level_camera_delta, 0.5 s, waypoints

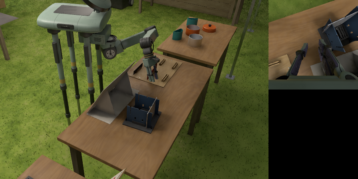R 168 978 1435, 27 91 -31, -74 -1 -67, 34. Base. Camera 1183, 2 60 80, 100 -3 0

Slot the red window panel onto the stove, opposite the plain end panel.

R510500622504427506500 B499500500
